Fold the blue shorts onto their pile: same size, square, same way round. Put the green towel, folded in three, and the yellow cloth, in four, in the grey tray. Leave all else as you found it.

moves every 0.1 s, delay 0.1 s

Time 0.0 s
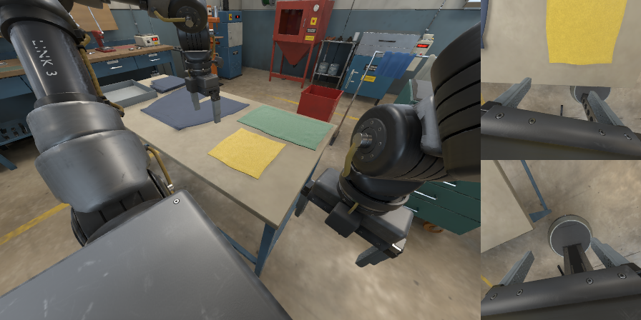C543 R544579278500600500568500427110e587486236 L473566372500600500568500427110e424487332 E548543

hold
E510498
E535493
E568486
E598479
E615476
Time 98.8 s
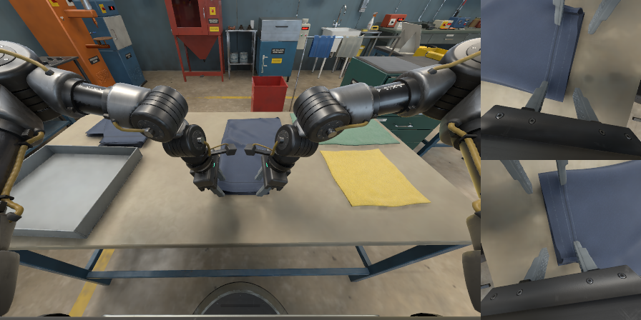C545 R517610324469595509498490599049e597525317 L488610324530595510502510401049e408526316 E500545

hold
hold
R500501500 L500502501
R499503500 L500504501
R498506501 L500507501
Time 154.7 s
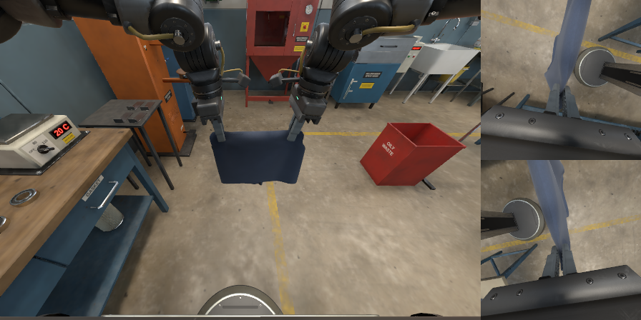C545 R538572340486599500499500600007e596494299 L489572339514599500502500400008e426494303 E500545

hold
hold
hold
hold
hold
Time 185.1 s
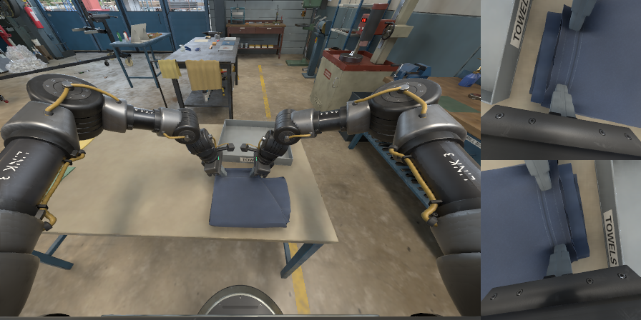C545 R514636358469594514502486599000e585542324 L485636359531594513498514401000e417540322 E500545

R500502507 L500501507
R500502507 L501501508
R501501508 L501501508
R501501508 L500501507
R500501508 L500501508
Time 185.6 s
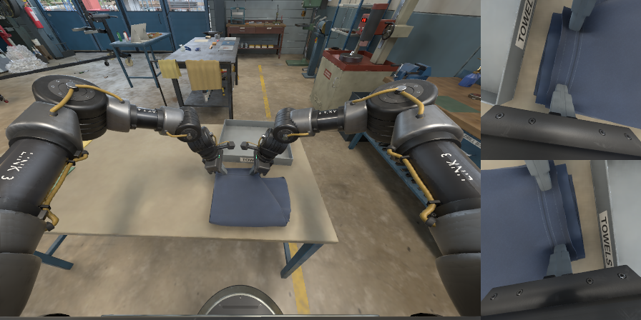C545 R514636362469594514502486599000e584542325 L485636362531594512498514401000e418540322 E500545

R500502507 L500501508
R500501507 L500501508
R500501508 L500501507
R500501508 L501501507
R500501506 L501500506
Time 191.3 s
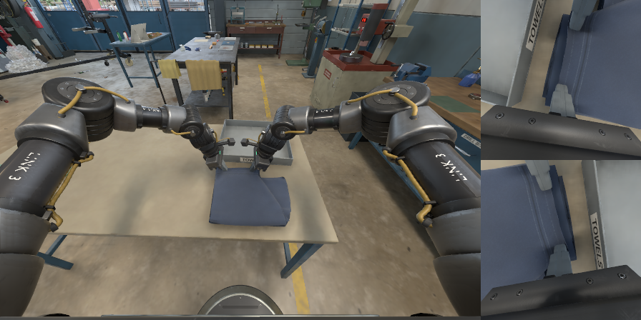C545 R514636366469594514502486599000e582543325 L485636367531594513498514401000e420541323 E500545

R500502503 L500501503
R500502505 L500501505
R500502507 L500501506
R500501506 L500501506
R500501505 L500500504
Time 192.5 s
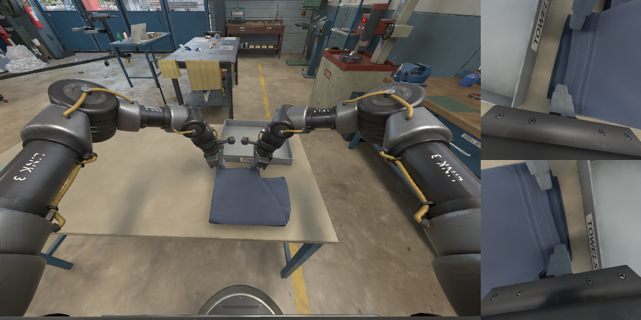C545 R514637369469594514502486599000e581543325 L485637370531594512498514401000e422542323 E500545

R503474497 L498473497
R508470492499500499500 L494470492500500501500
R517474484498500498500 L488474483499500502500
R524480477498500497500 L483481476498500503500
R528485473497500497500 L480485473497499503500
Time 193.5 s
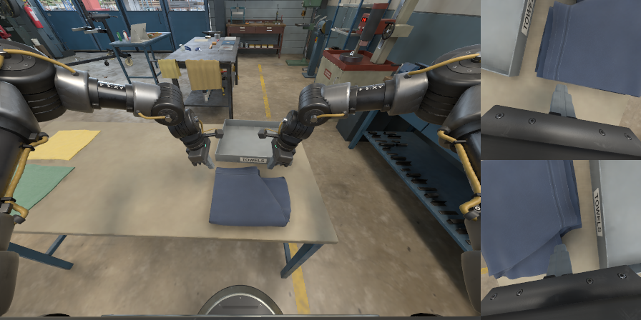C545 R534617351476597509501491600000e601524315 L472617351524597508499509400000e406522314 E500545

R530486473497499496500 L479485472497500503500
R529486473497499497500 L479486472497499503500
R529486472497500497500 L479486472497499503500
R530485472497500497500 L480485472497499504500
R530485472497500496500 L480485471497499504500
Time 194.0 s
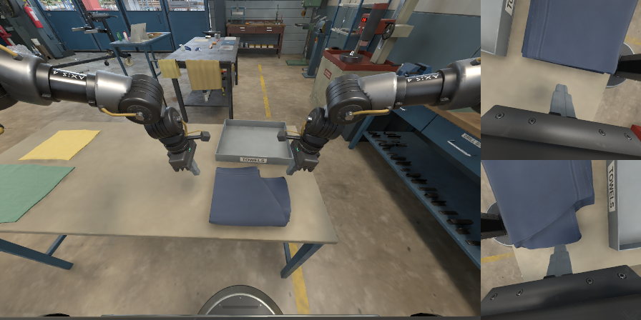C545 R549610338481598505500495600000e614518306 L461610337519598504500504400000e397515307 E500545

R529486473497499496500 L481486472497499503500
R524489478497499497500 L483489477497500503500
R516492484e511492486 L487492484498500502500e493490489
R509495492498500499500 L493495492
hold
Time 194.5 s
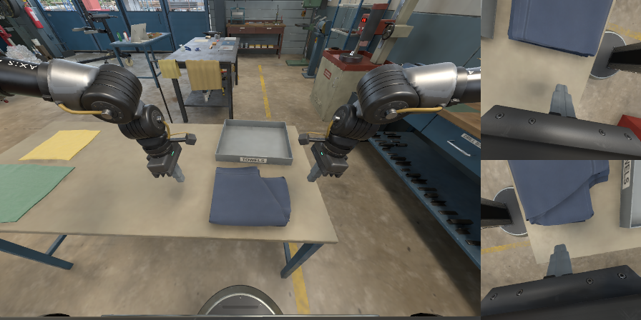C545 R560604327486599501499499600000e622513299 L453604326514599501501501400000e391510301 E500545

hold
hold
hold
L500500499
B500500497
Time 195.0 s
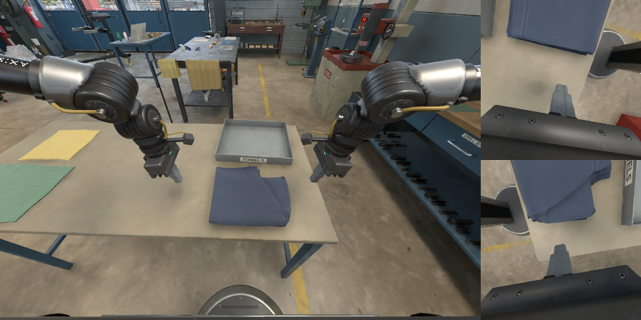C545 R561604327486599500499500600000e622513298 L453604326514599501501500400000e391510300 E500545

B500500491
B500500483
B500500475
R502501499 L502500500 B500500469
B500500463
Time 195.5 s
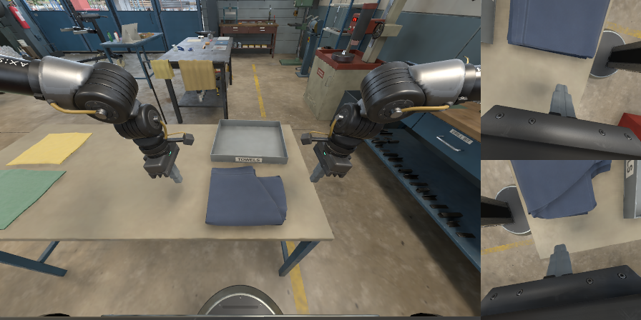C545 R561604327486599500499500600000e623513297 L453604325514599501501500400000e393510302 E500545

B500500457
B500500450
B500500445
R501499500 L501500500 B500500441
B500500436
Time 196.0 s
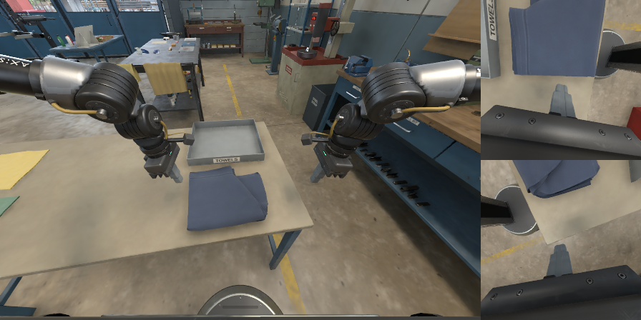C545 R561604327486599500499500600000e624513296 L453604325514599501501500400000e394510303 E500545

B500500430
R501500499 B500500426
L501499500 B500500424
B500500421
B500500419
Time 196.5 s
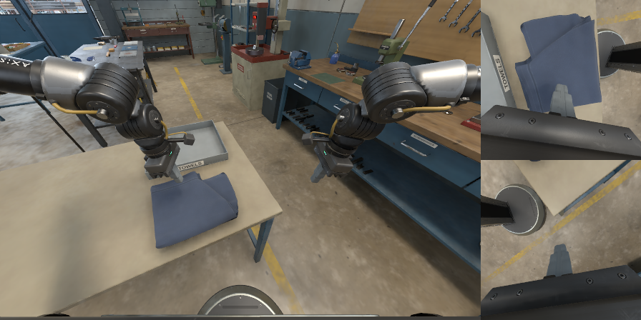C545 R561604326486599500499500600000e625513295 L453604326514599501501500400000e395510304 E500545

B500500417
B500500414
B500500413
B500500413
B500500412
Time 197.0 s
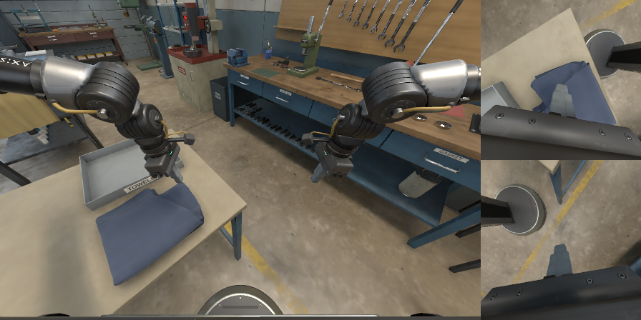C545 R561604326486599500499500600000e625513294 L453604326514599500501500400000e395510304 E500545

B500500413
B500500416
B500500419
B500500422
B500500424
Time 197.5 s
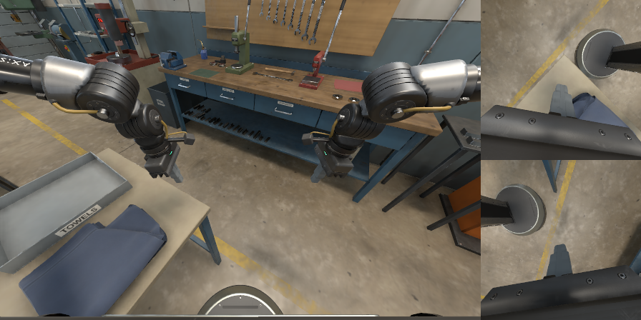C545 R561604326486599500499500600000e624513295 L453604326514599500501500400000e394510304 E500545

B500500428
B500500432
B500500437
R499500500 B500500441
B500500446
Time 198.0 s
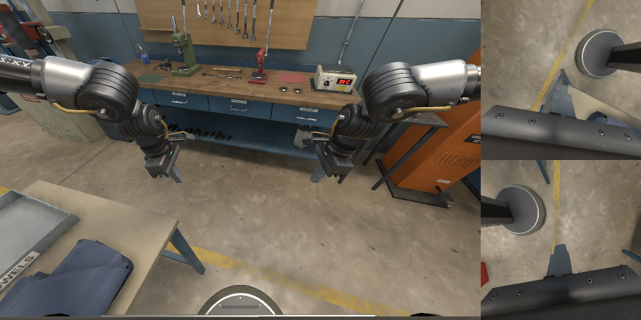C545 R561604326486599500499500600000e624513296 L453604326514599501501500400000e394510303 E500545

B500500452
L499500500 B500500458
B500500465
R499499500 B500500471
L499500499 B500500479
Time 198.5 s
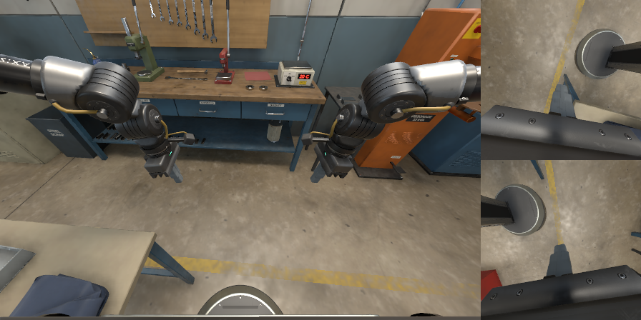C545 R561604327486599500499500600000e623513297 L453604326514599501501500400000e392510302 E500545

B500500486
R498500500 L498500499 B500500492
B503500497
L499500500 B510500500
B521500500
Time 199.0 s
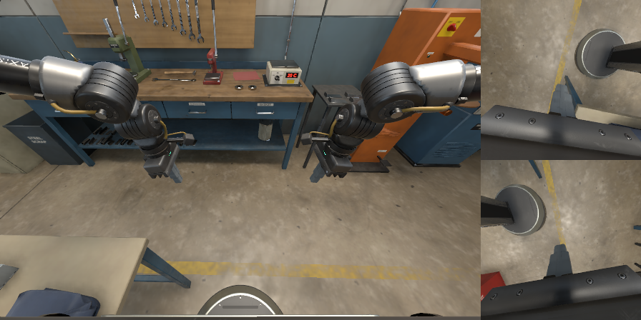C545 R561604327486599500499500600000e622513299 L453604325514599501501501400000e391510301 E500545

B533500500
B543500500
B552500500
R500501502 B558500500
B564500500
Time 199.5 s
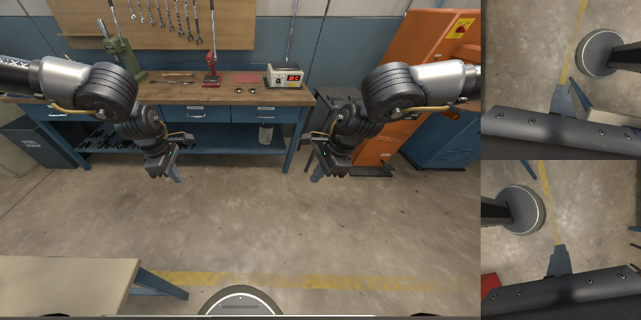C545 R561604327486599500499500600000e622513302 L453604325514599501501501400000e391510304 E500545

B567500499
B569500499
B567500499
B565500499
B559500499
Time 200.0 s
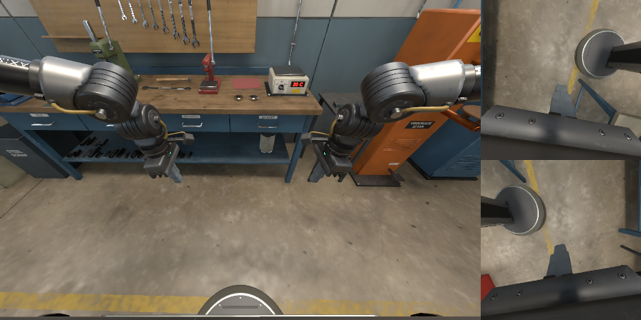C545 R561604327486599500499500600000e622513302 L453604325514599500501500400000e391510304 E500545

B551500500
B543500500
B534500500
B523500500
B511500500
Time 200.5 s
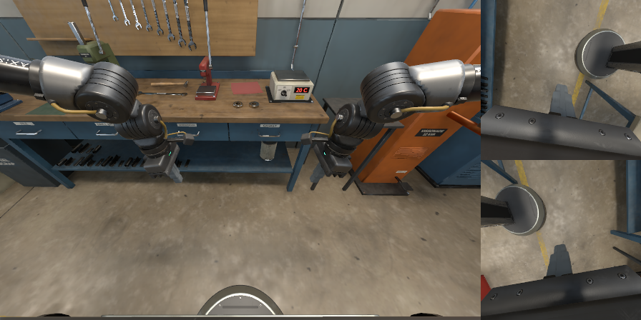C545 R561604327486599499499500600000e622513299 L453604325514599500501500400000e391510301 E500545

B504500502
B504500507
B508500515
B513500522
B518500529
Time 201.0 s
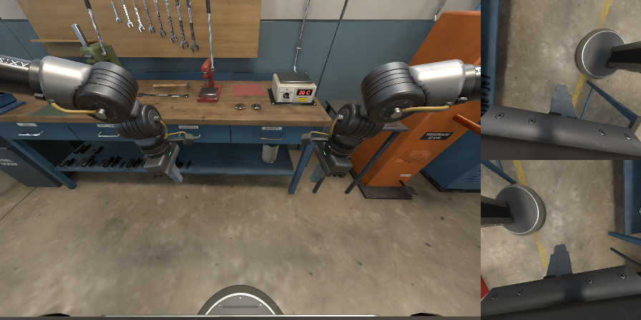C545 R561604327486599500499500600000e621514302 L453603326514599501501501400000e390510301 E500545

B522501535
R499500500 L499500500 B525501542
B529501547
B533501553
R499500502 B536502560
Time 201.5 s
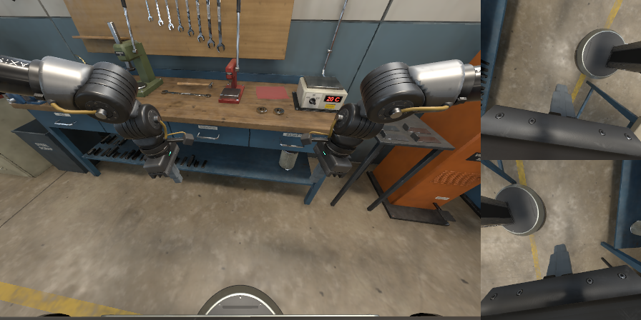C545 R561604327486599500499500600000e620513304 L453603326514599501501501400000e389510301 E500545

L499501501 B538502565
B541503568
B545503572
L498500500 B547503575
B548503577
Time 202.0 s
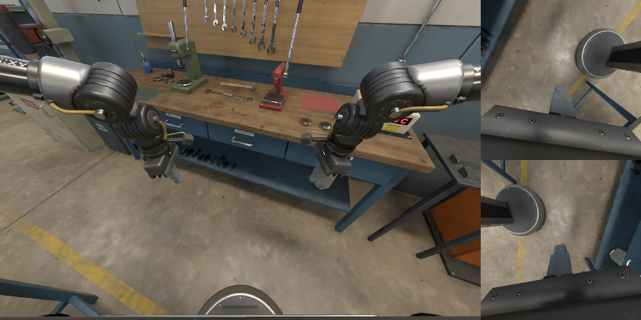C545 R560604327486599500499500600000e619513305 L453603325514599501501501400000e388510300 E500545

R499501501 B549504581
B551504584
L499500499500499500500 B552504585
B552504584
L500500500 B552505586
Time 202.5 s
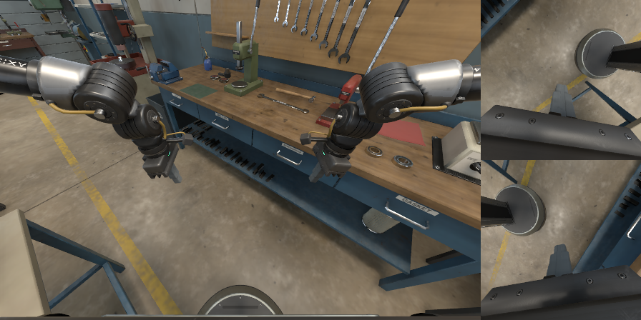C545 R560604327486599500499500600000e618513305 L453604325514599501502500400000e388510299 E500545

R500499499 B553505586
B552505584
B551504581
B550504580
B549504578
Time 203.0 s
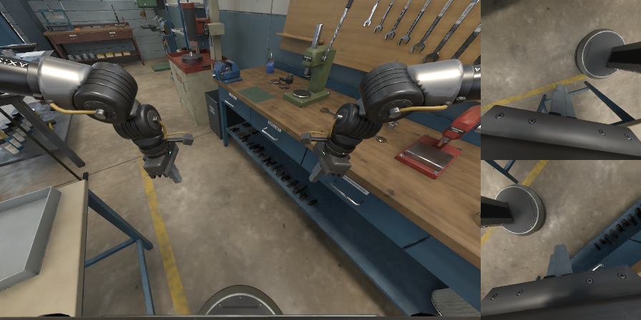C545 R560604327486599499499500600000e619513305 L453604325514599500502500400000e388510299 E500545

B547504576
B544504570
B541503566
B538503561
B535503557
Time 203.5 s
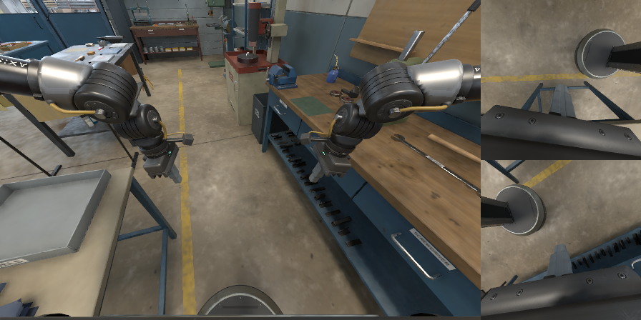C545 R560604327486599499499500600000e619513303 L453604325514599500502500400000e389510299 E500545

B532503552
B529502545
R500500499 B525502538
L501499499500501500500 B521502533
R502499498 B517502526
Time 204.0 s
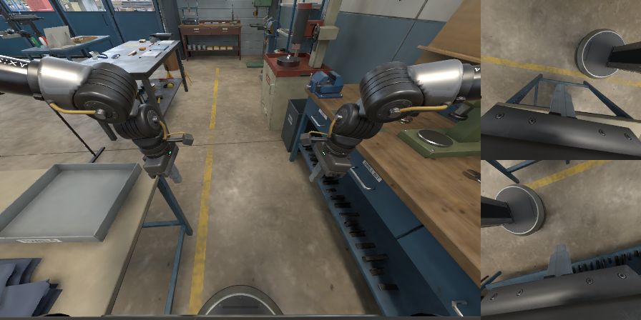C545 R560604327486599499499500600000e622513298 L453604325514599500502500400000e391510300 E500545

B513501519
L501500499 B508501512
R501500499 L502499499 B504501507
B503501503
B507501502
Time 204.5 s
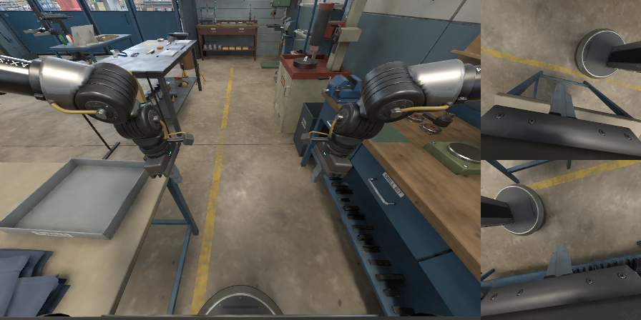C545 R561604327486599500499500600000e622513299 L453604325514599500501500400000e391510300 E500545

B513501502
B521501499
B527501495
B534501493
B541500491
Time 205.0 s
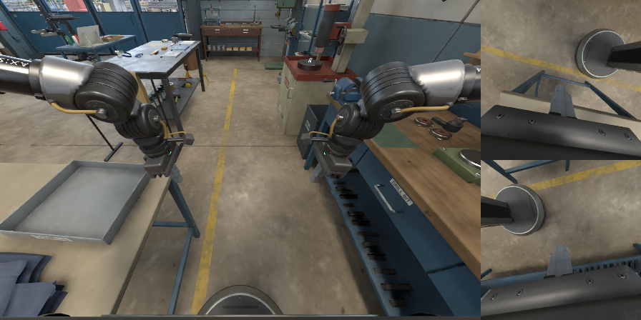C545 R561604327486599500499500600000e622513301 L453604325514599500501500400000e392510303 E500545

B546500489
B551499490
B556499491
B561499493
B564499494
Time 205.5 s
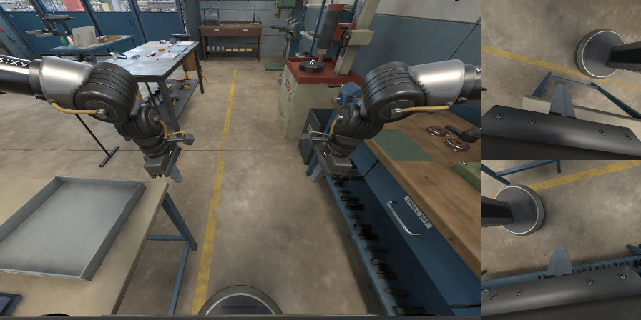C545 R561604327486599500499500600000e622513302 L453604326514599500501500400000e391510304 E500545

B568498494
B570498495
B572498498
B574498500
B575498500
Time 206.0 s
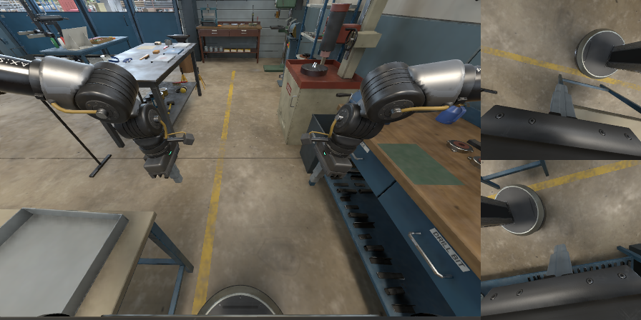C545 R561604327486599500499500600000e622513299 L453604325514599500501500400000e391510301 E500545

B574498501
B573499503
B573499504
B571499503
B568499502
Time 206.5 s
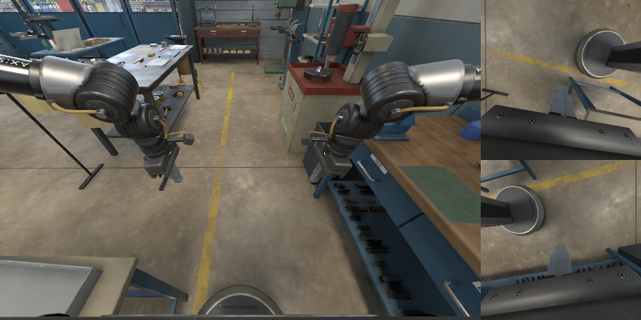C545 R561604327486599500499500600000e622513303 L453604326514599500501500400000e391510305 E500545

B563499503
B560499503
B555499503
B551499503
B546500503
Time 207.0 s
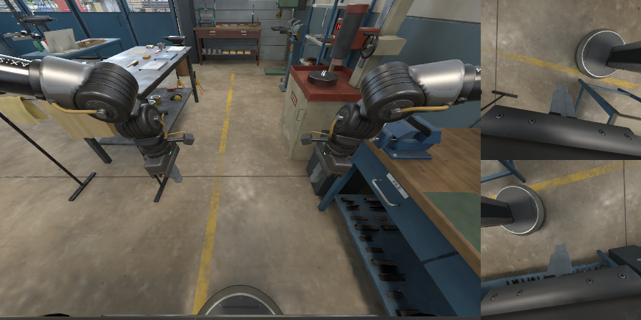C545 R561604327486599500499500600000e622513301 L453604325514599500501500400000e391510303 E500545

B540500503
B533500502
B526500501
B519500501
B513500500
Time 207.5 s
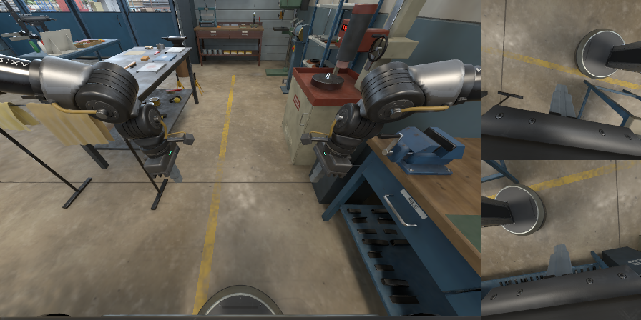C545 R561604327486599499499500600000e622513299 L453604325514599500501500400000e391510301 E500545

B507500500
B503500502
B504500506
B509500513
B514500522
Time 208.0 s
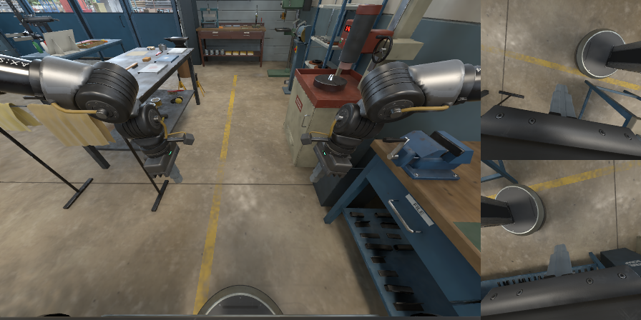C545 R561604327486599500499500600000e621513301 L453603326514599500501500400000e391510301 E500545

L499502503 B518500531
L498502502 B522500539
B526501545
B529501552
R499500500 B533501558
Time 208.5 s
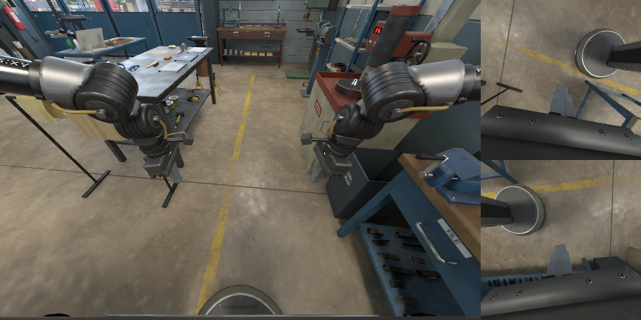C545 R561604327486599500499500600000e620513303 L453604326514599500501500400000e389510300 E500545

L499500501 B536502562
R499500501 B540502570
R498500501 B542503574
L498501500 B544503577
B547504581
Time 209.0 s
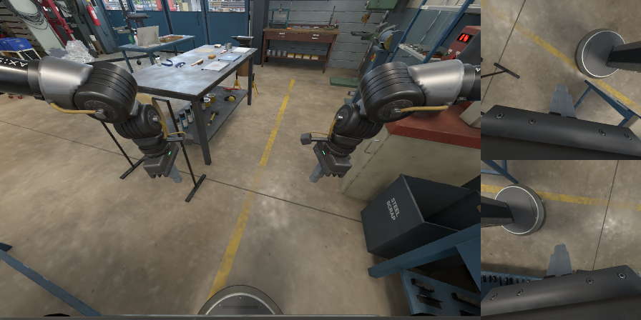C545 R560604327486599500499500600000e618513305 L453604325514599500501500400000e388510299 E500545

B549504583
R499500501 B550504585
B550505586
L499500499500499500500 B551505588
B551505584
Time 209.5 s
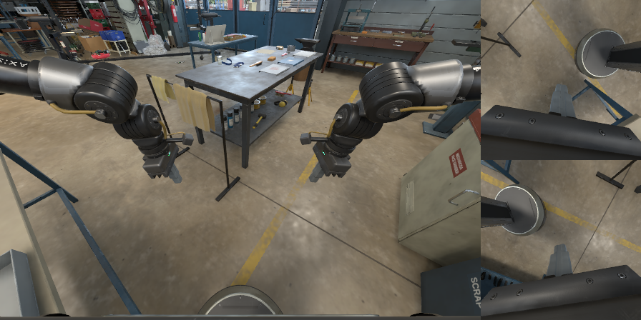C545 R560604327486599500499500600000e618513305 L452604325514599500501500400000e388510299 E500545

B551505583
B551505584
B550505581
B550505581
B548504578
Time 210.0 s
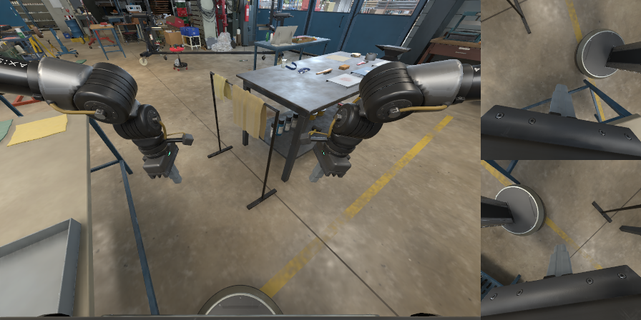C545 R560604327486599500499500600000e618513305 L452604325514599500502500400000e388510299 E500545

B546504573
L500499499 B543504571
B540504568
B538503561
B535503554
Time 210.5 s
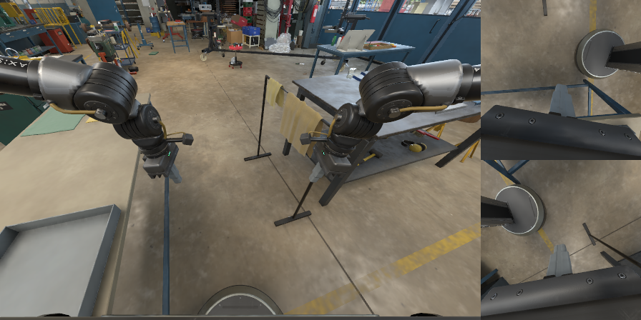C545 R560604327486599499499500600000e619513303 L453604325514599500502500400000e389510300 E500545

L501499499 B531503551
R501500499 B528502545
R501499498 B525502537
L500500499500501500500 B520502530
L501500500 B515501524
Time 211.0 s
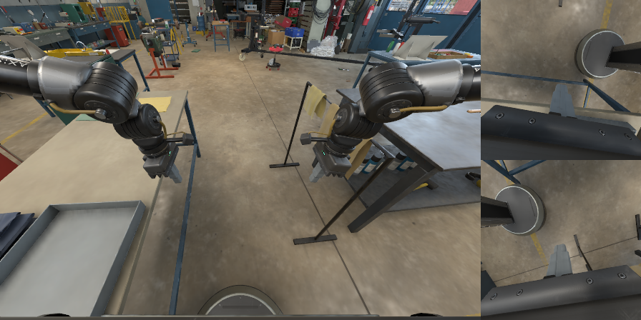C545 R561604327486599500499500600000e621513301 L453604325514599500502500400000e390510300 E500545

R501499498 B512501518
R501499497 L502499499 B508501512
B503501506
hold
hold
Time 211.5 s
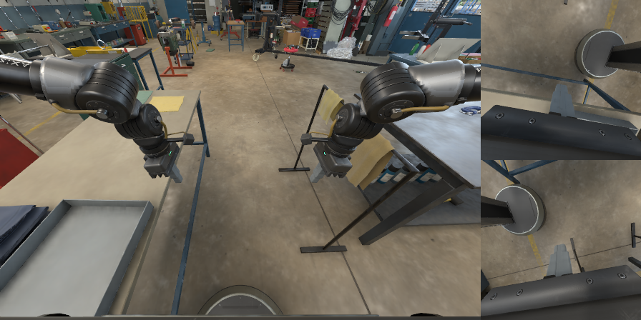C545 R561604326486599499499500600000e622513298 L453604325514599500501500400000e392510300 E500545

hold
hold
hold
hold
hold
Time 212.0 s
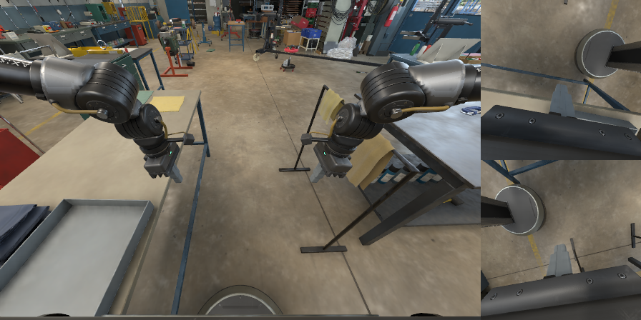C545 R561604327486599500499500600000e622513299 L453604325514599500501500400000e392510301 E500545

L500499499
hold
hold
B500500500
B501500500
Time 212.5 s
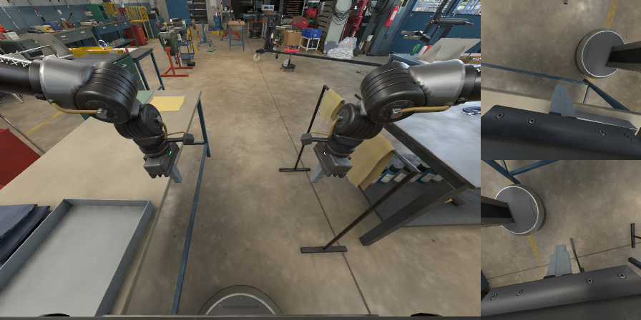C545 R561604327486599500499500600000e622513299 L453604325514599500501500400000e391510301 E500545

B504500500
B508500499
B511500498
B514500497
B518500496
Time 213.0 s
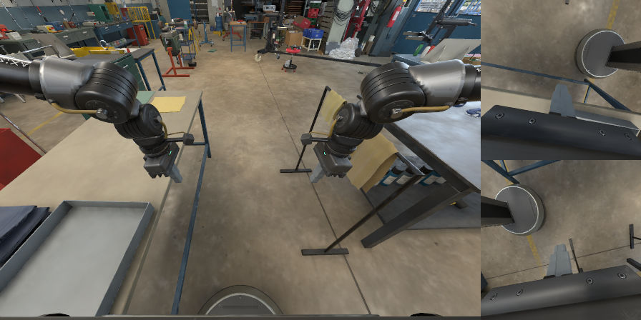C545 R561604327486599500499500600000e622513299 L453604325514599500501500400000e391510301 E500545

B521500495
B524500494
B528499494
B531499493
B534499494
